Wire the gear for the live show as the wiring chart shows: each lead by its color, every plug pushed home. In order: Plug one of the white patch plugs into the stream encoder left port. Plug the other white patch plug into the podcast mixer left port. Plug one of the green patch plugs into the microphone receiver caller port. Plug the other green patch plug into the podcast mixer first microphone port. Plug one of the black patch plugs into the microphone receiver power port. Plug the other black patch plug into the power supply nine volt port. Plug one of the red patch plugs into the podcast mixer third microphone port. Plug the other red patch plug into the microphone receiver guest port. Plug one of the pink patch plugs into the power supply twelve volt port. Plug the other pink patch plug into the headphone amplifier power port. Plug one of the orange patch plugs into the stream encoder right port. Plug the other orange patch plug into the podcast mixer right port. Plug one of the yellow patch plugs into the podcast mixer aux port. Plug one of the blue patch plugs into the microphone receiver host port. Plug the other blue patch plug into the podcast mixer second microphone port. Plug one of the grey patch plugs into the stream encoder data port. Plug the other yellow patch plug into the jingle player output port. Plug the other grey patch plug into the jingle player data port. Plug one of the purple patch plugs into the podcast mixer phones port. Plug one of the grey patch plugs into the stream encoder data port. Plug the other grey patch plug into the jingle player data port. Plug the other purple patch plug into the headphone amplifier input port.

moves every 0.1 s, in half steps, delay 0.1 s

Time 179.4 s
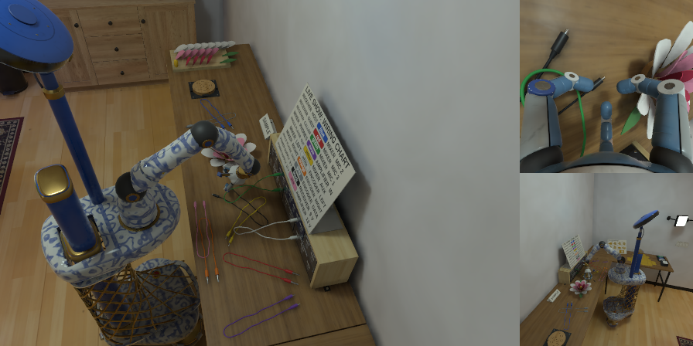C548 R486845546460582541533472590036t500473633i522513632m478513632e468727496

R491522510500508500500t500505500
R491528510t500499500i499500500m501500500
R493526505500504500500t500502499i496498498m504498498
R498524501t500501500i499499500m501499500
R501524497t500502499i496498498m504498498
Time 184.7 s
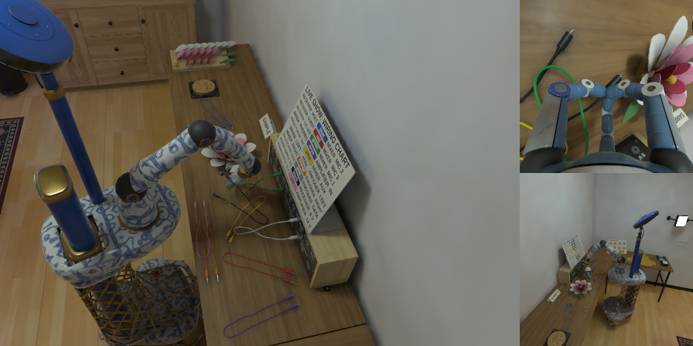C548 R488837544463583542538472588001t500491633i506503630m493506633e464721494

R499460498
R502474499
hold
R500496500
hold
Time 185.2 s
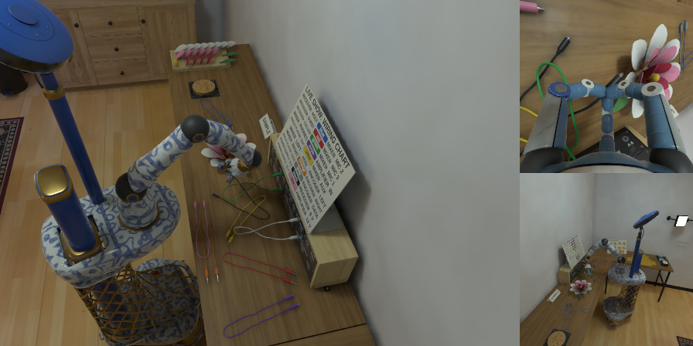C548 R488829544462583542537472588001t500491633i506503630m493506634e461718493

hold
hold
hold
hold
R502496504500506500500
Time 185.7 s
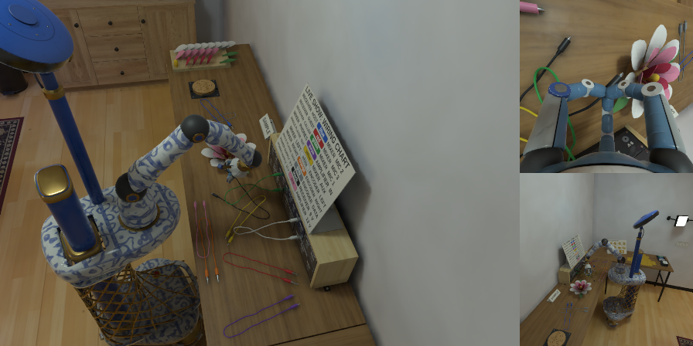C548 R488829544462582542537472588001t500491633i506503630m493506634e461718493

R503494507499514503500
R505490511498524505500
R505488513496530506500
R506486515496534506500
R507486517499536507500
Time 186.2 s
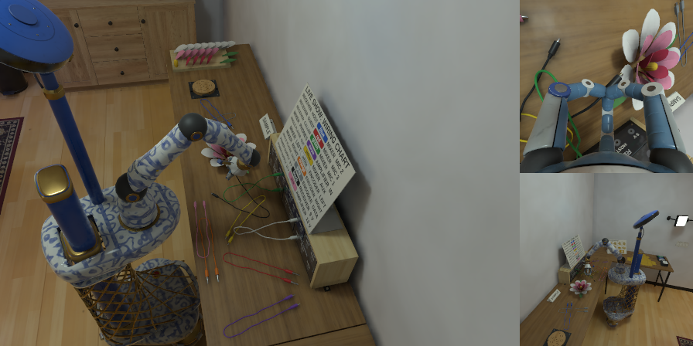C548 R489827547469582548557476579001t500491633i506503630m493506634e458716493

R506486515499538507500
R506486515499538507500
R507486517499538507500t500509494i494497496m511491491
R509486516499536509500t500508494
R508486514501536508500
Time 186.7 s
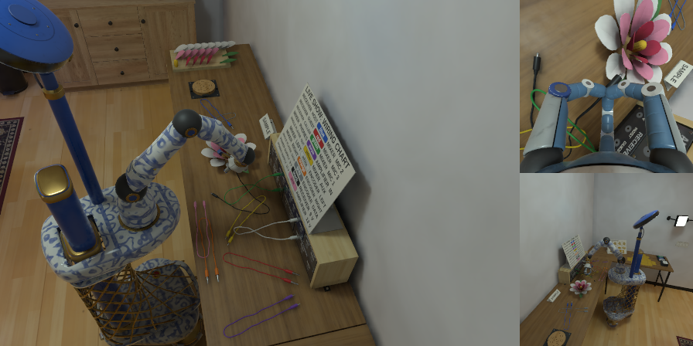C548 R492823551481581555582482555001t500491633i506503630m493507634e454712493

R506488515500538506500
R506488515501538508500e479486507
R507490517501538508500t500509494m511491490
R508490514503538507500t500510493i492496494m513490489
R506490515503536507500t500511492i491495493m514490487
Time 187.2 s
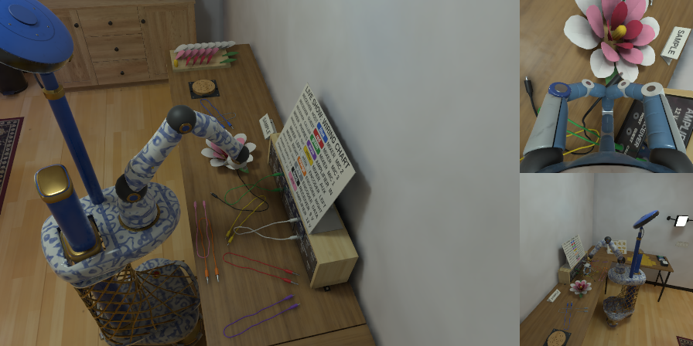C548 R494820556495580560596488524001t500492633i506503630m493507634e450709493

R506490515503536507500t500510493i492496494m513490489
R509492516503538507500t500508494i494497496m511491491
R508492514504538505500t500509494i493496495m512490490
R506492515504538505500t500508494i494497496m511491491
R506494515505538507500
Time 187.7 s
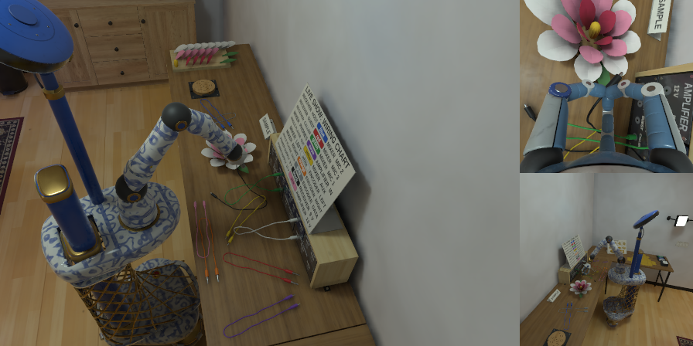C548 R497818559511578562599494490001t500492633i506503630m493507634e446706493

R506494515505536507500t500509493i493496495m512490489
R508494514507536506500t500508494i494497496m511491490
R506494515506538504500
R506496515506538504500
R506496515506536504500t500509494i493496495
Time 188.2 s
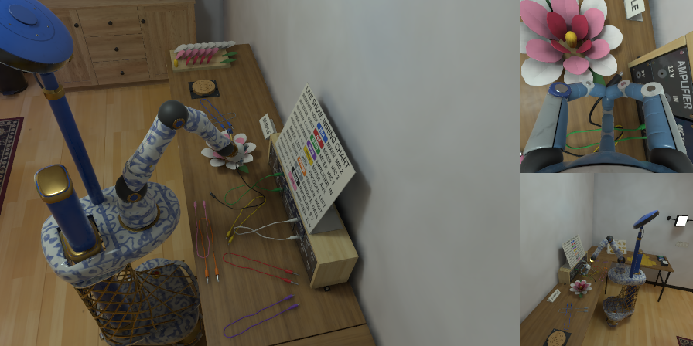C548 R499817563528576559590501457001t500492633i506503630m493507634e443705495

R506496515508536503500t500510493i492496494m513490489
R506496515508538503500t500511492i491495493m514489487
R506496515508540503500i490494493
R510500513507538501500
R518514516509538501500e463516576
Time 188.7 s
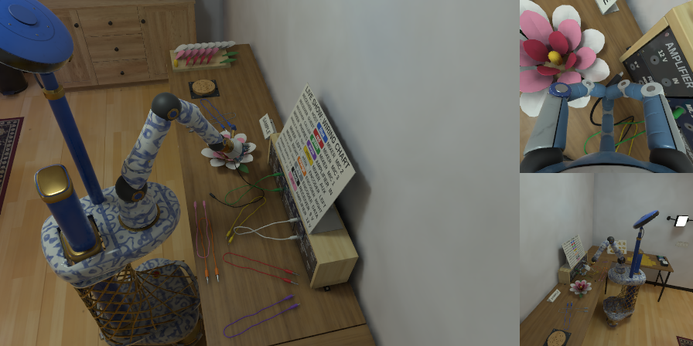C548 R501817567545573551569508428000t500492633i506503630m493507634e435704505

R527530519508536499500e472532588
R538548519504526498500e490548589
R544560516502516499500e506560582
R545564514e517566571
R541564511e517566562
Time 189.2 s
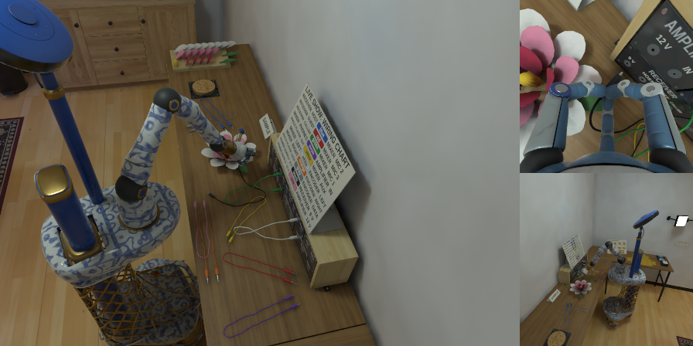C548 R510830571553572545556510418000t500492633i506503630m493507634e435717525

R541562511e518570558
R539560510e517568551
R534552508e518558538
R525538507
R512522504
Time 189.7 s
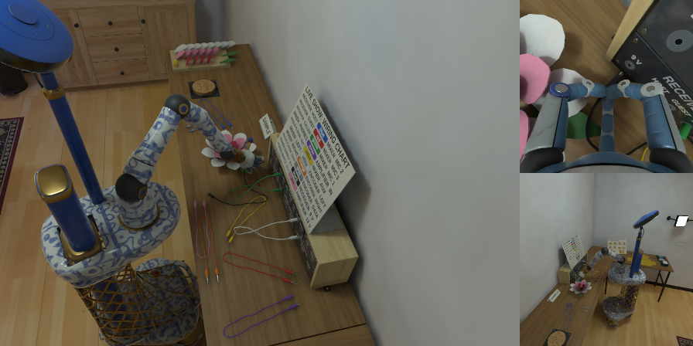C548 R520843573553572545556510418000t500492633i506503630m493507634e440731536

R503510503
hold
hold
R502502499
R504502500501500502500
R510502502
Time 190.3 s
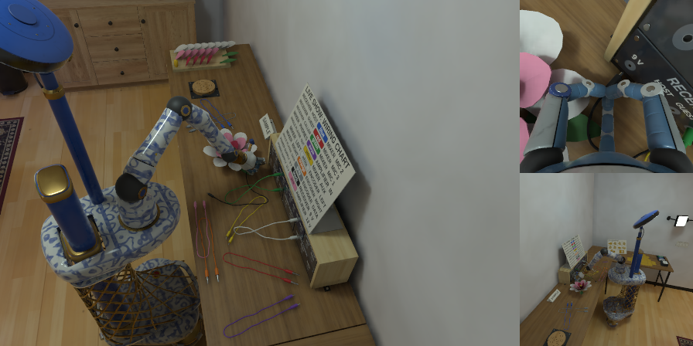C548 R521844573553572545556510418000t500492633i506503630m493507634e441733536

R512502502500500504500t500509494i494497495m511491490
R510502502
R512500502499500503500
R510502502499500503500
R512502502500500504500
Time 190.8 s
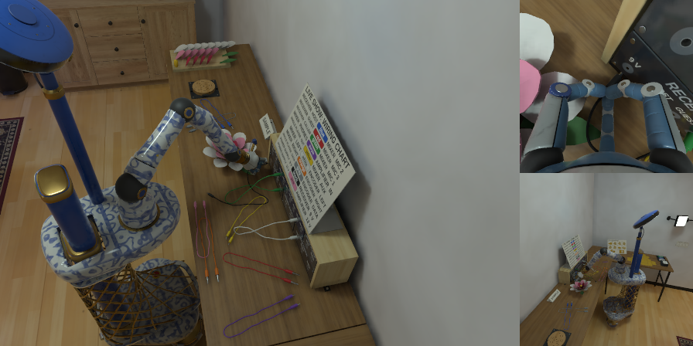C548 R523845574551573545555512418000t500492633i506503630m493507634e445733533

R511502500
R509500501t500510493i492496494m512490489
R507500501t500509494i494496495m511491490
R507500501
R507502501
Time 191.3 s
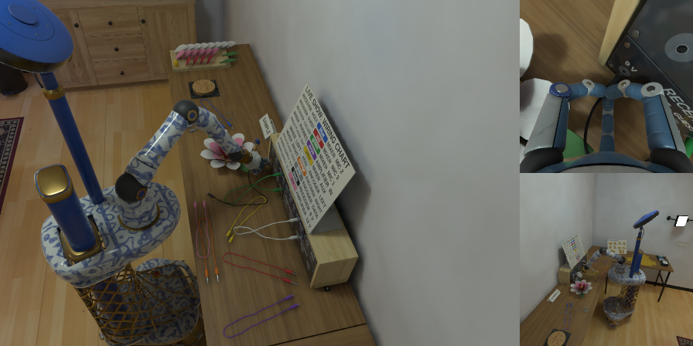C548 R525845574550574545555513417000t500492633i506503630m493507634e448733532

R505502502
R505500502
R507500501i493496495
R510498502t500510492i492495494m513489488
R512500502t500511492i491495493m514489487
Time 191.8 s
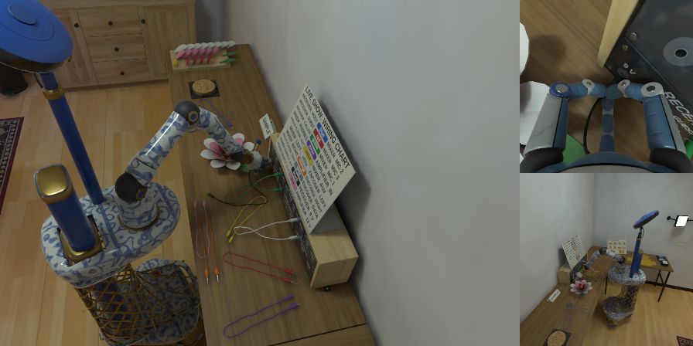C548 R526845574550574545555513418000t500492633i506503630m493507634e449734531

R512500502t500512491i490494492m515489486
R513500501
R514500503
R516502502
R519502503
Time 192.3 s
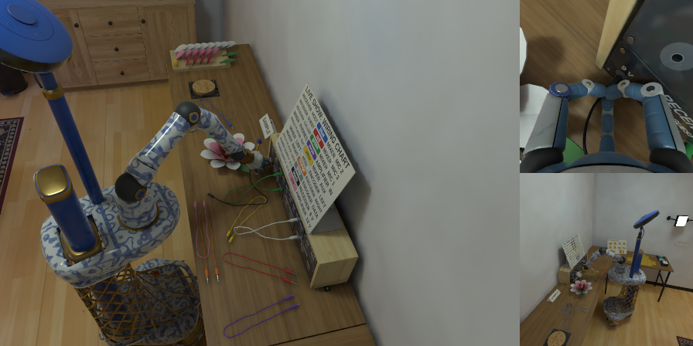C548 R528845575550574545555513418000t500492633i505503630m493506634e450734531

R519502503
hold
R514502503
hold
R514502503500500500500
hold
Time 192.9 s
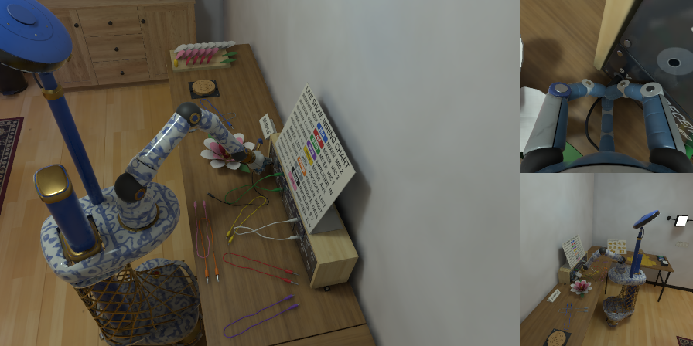C548 R528845575550574545556513418000t500491633i505503630m493506634e451734530

hold
hold
Re499510507
Re489516520
R514504503e481520527
R512504502t500510494i492496495m514490489e478520531
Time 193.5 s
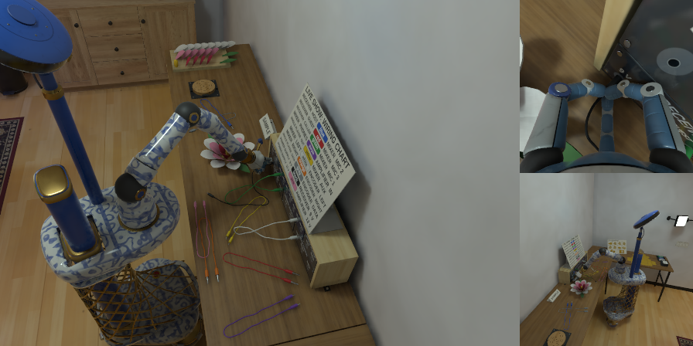C548 R528845575549574545556513418000t500491633i505503630m493506634e448736533

R504504500t500498503i505503506m500498501e479514526
R500504500t500476512i522513513m478511511e484508518
R500504500t500465512i532519514m467517511e492506508
R496500500t500467508i540524515m467518509e493498503
R483490496t500483502i538522509m481510503e484486503
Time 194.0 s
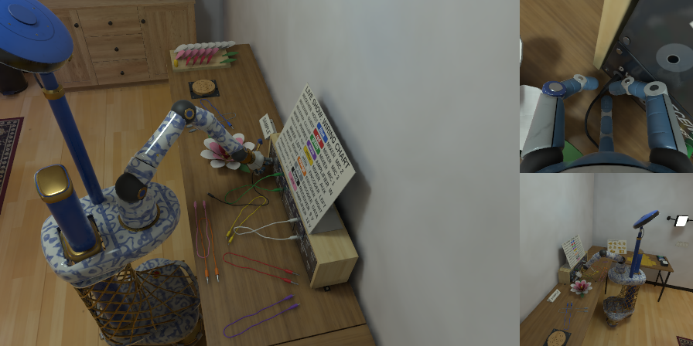C548 R527845574550574545555512418054t500459646i521513641m465520646e443737538

R473474492494500500500i538521505m493504501e471468497
R459452489484500498500i533518499e456444488
R450438489472500496500t500498500i525513497
R446430490466500497500i514506497
R445426488461500495500i491494501
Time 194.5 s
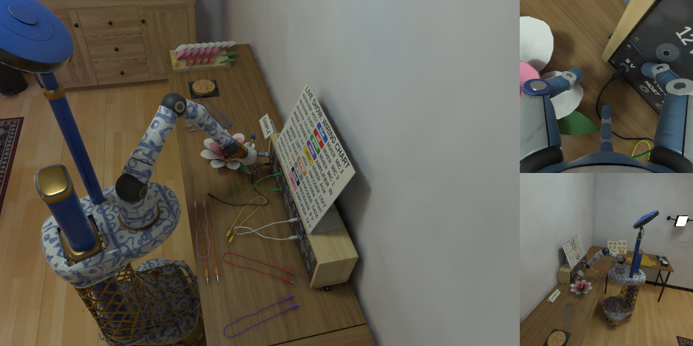C548 R518835572552578535555501417093t500453646i560535645m458524647e433723533

R446422486462496492500i482490502
R447424483465490493500i482490502
R455440476472480495500
R464456472481470495500i495497500
R474474470488464498500
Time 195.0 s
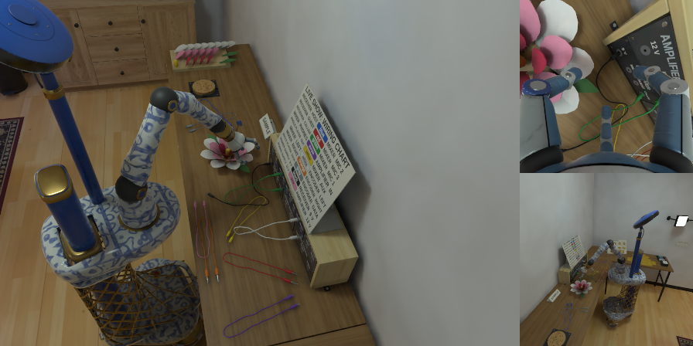C548 R505818567554582518563474427081t500452647i543525647m458524647e431706514

R483488470496464500500
R488494470498462501500
R486496471500462500500
R487494469500462500500e510486452
R488498470498462501500e528488436
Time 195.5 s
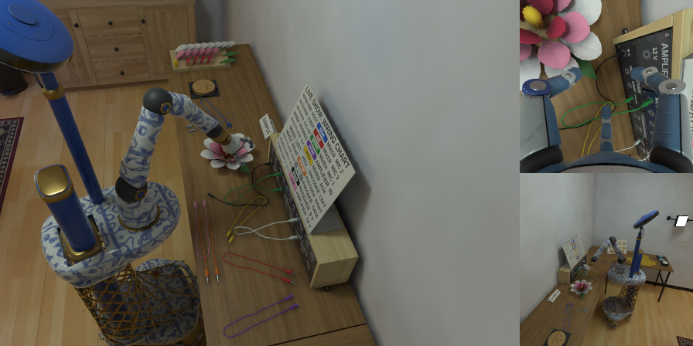C548 R500815560547582532583471452080t500452647i542524647m458524647e430701503

R491498469500462500500e536492431
R488498470501462502500e525494442
R485500469501462502500e513496460
R485504469499462503500
R488504470500462500500
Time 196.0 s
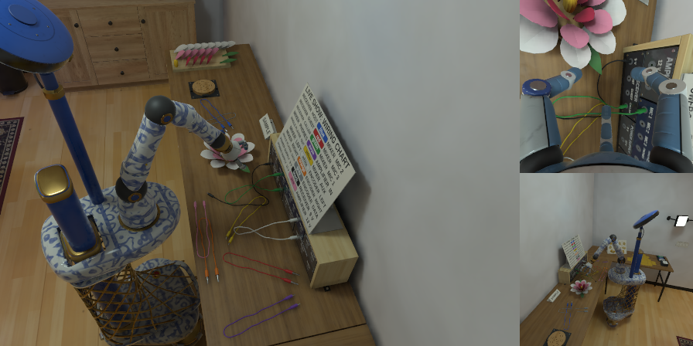C548 R497814553533583546594471484080t500452647i542524647m458524647e435699491

R488504470500462500500
R489504470501462502500
R488506470501462502500
R488506472500462500500
R488508470498462501500
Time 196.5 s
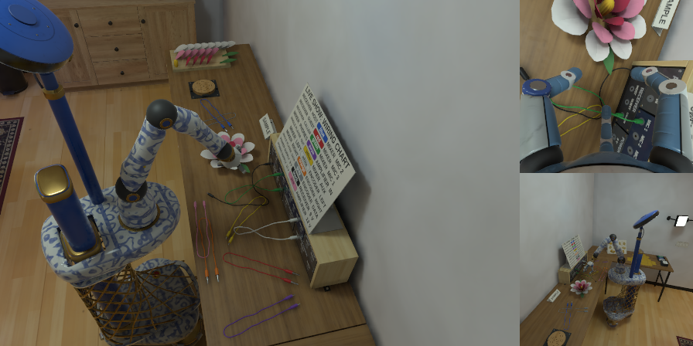C548 R493815546515582555594471517080t500452647i542524647m458524647e438700486

R488510470498462501500
R488512470501462502500
R488512470501462502500
R489514470500462500500
R490516472500462500500
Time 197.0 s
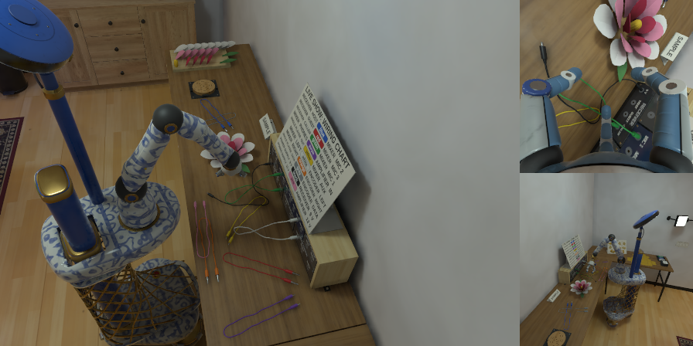C548 R489818537494582556581471551080t500452647i542524647m458524647e444703484

R488518470498462501500
R488518472498462501500
R488518470500462500500
R488518470500462500500
R488520470500462500500
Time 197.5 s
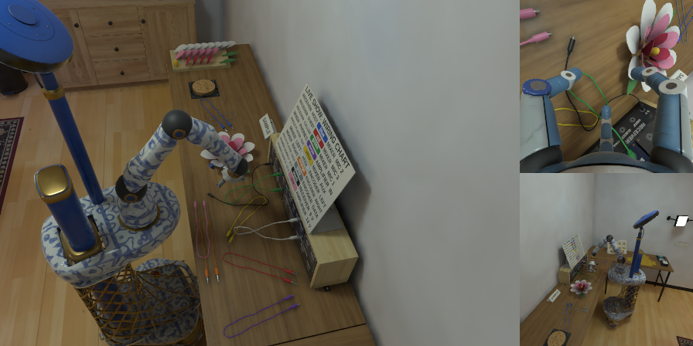C548 R485822530477582552562471573080t500452647i542524647m458524647e451707483

R488522470498462501500
R488522472498464501500
R487524473498464501500
R481534480500464500500
R474550494500472500500
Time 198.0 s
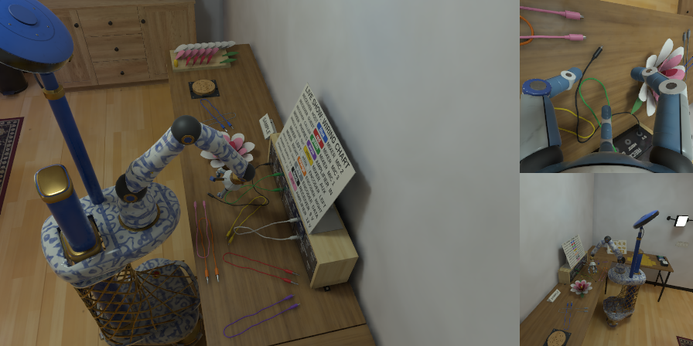C548 R481828522461583541534472590080t500452647i542524647m458524647e458713483

R470558506500480500500
R473550513
R481534512
hold
R498502501
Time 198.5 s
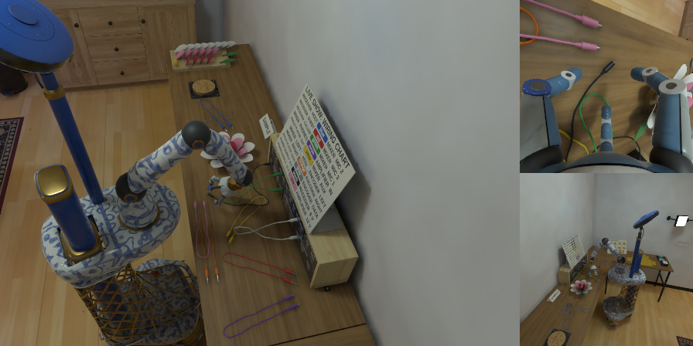C548 R475840524456582536523472593080t500452647i542524647m458524647e463718485

hold
hold
R492506508t500504499i496498499m504498499
R484512513500498500500t500509494i491495493m509495493
R483514516t500512490i490494490m510494490
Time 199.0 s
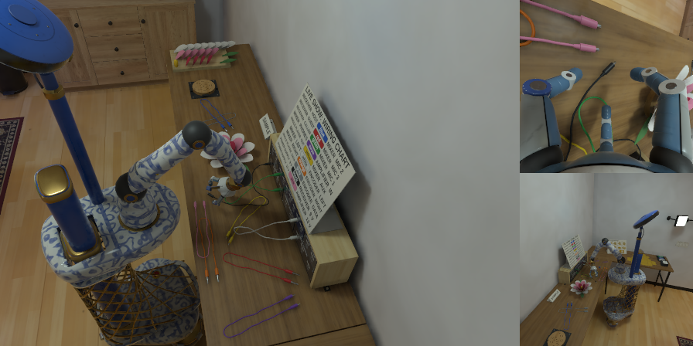C548 R473841525456582536522472593070t500457645i537521645m463522645e463719486

R485514515500498500500t500512488i489494488m511494488
R484514513500498500500t500511492i490495492m510494492
R485514511500496500500i491495496m510495496
R487512510i492495498m508495498
R489512511t500502499m505497499
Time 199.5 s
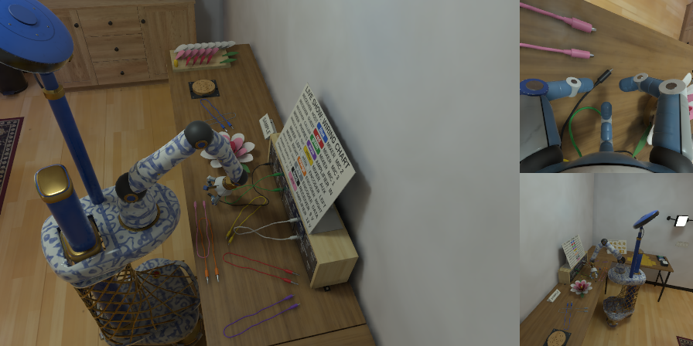C548 R469845529455582534520472594036t500472633i522513633m478513633e465721488

R490514508t500503500
R492514506t500503500i499500500
R495512504500498500500t500501499i496498498m505497498
R499512503t500502499i499500500m501500500
R501514502t500503499i497498499m503498499
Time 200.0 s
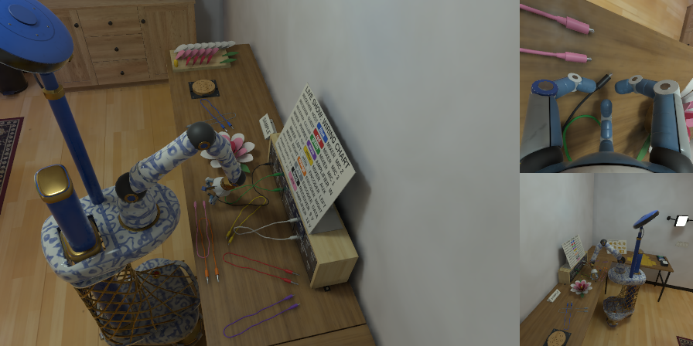C548 R468849530455582534519472594027t500475632i517510632m483510632e466723489

R500514500t500507497i493496496m506496496
R500514500t500501500i501500500m499500500
R500512500t500500501i504502502m497502502
R500508500i505503503m495503503
hold
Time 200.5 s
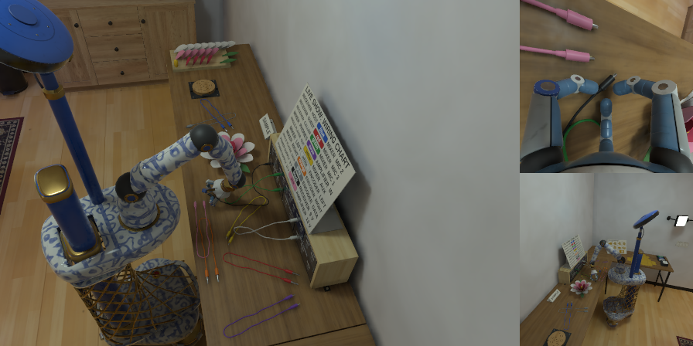C548 R468852530455582534519472594026t500478632i518510632m482510632e468726490

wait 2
R499502498
R499506498
R500508500
R501508502
R500508500
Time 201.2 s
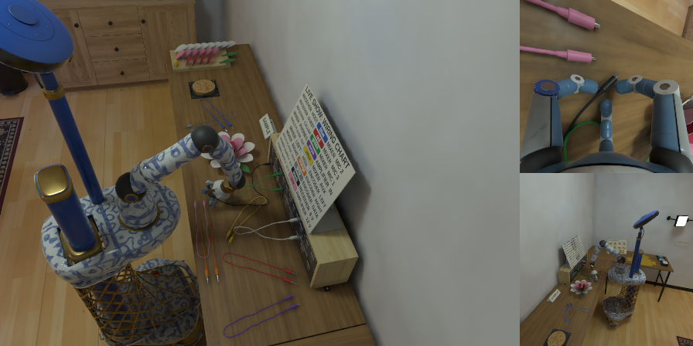C548 R468853530455582534519472594027t500478632i519511633m481511633e469727490

R500508500
R500510500
R500500500
Rt500499501
hold
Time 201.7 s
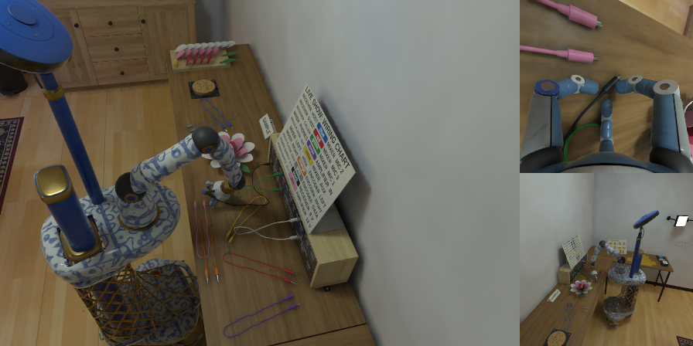C548 R468854530455583534519472594027t500479632i519511633m481511633e469727490

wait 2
Rt500499501
Rt500502501i498498500m502499500
R500502500t500505500i496497500m504498500
R498506501i496497500
R498508501t500504500i495498500m504498500
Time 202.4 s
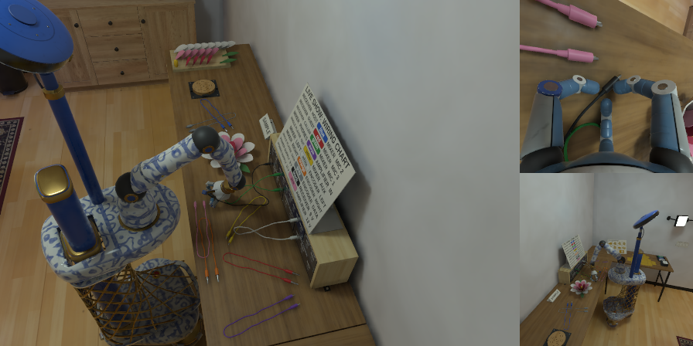C548 R468854530455583534519472594020t500483632i516509633m484509633e470728490

R501508502t500504500i495498500m504497500
Ri495498500m504497500
R499508503t500504500i496497500m504497500
R499508503t500504501i500499500m504497500
Rt500504500m504497500
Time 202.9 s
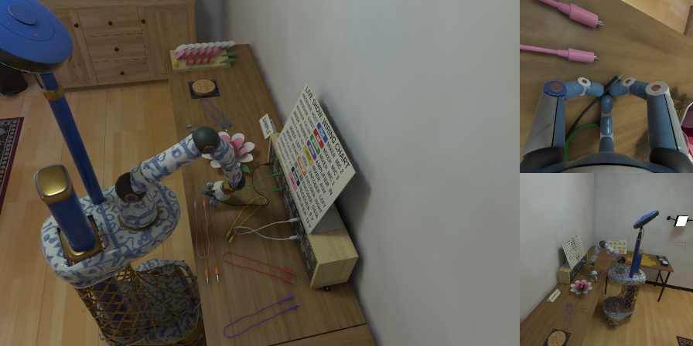C548 R468855530455583534519472594008t500488632i512506632m490506633e470728490

R501508502t500504500m504497500
R499508503t500500499m500499500
R499508503500500500500t500503497i495497497m504497496
Rt500504498i494497497m504496496
R499504503
